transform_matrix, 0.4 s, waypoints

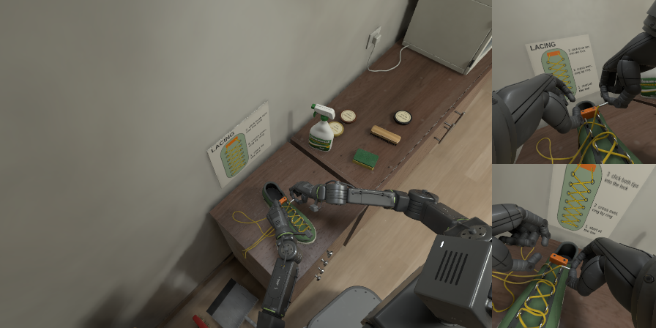R 563 -29 133, 14 41 -90, 99 -3 14, 0, tips 15 32 90, 16 44 92, 6 36 57, -8 35 51, -18 34 46. L 566 30 146, 52 -53 -67, -81 -7 -58, 5, tips 15 -27 91, 15 -52 92, 6 -37 62, -8 -34 56, -18 -32 50. Base. Camera 193 322 1295, 46 -22 -86, -59 -80 -10
right matrix: -0.030 0.990 0.141 0.563 0.912 -0.030 0.408 -0.029 0.408 0.141 -0.902 0.133; gripper: 0.000; thumb: 0.015 0.032 0.090; index: 0.016 0.044 0.092; middle: 0.006 0.036 0.057; ring: -0.008 0.035 0.051; little: -0.018 0.034 0.046
left matrix: -0.255 -0.814 0.521 0.566 -0.848 -0.071 -0.526 0.030 0.465 -0.576 -0.672 0.146; gripper: 0.005; thumb: 0.015 -0.027 0.091; index: 0.015 -0.052 0.092; middle: 0.006 -0.037 0.062; ring: -0.008 -0.034 0.056; little: -0.018 -0.032 0.050
base: 0.000 0.000 0.000

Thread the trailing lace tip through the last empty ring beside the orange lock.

right matrix: -0.028 0.990 0.139 0.563 0.912 -0.032 0.409 -0.029 0.410 0.138 -0.902 0.133; thumb: 0.015 0.034 0.089; index: 0.016 0.042 0.090; ring: -0.008 0.035 0.050
left matrix: -0.284 -0.811 0.511 0.564 -0.849 -0.035 -0.528 -0.013 0.446 -0.584 -0.678 0.135; thumb: 0.015 -0.027 0.090; ring: -0.008 -0.034 0.055
